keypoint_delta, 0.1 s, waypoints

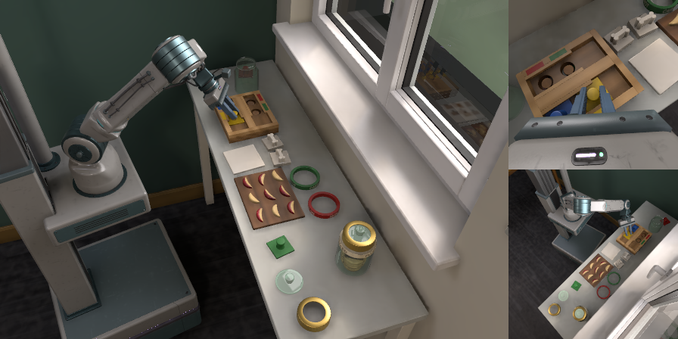R -76 1023 1286, 59 80 -11, -18 0 -98, 23. Base. Camera 1079, 0 71 70, 100 1 0

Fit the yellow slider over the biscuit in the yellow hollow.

R496500516498500493500500507
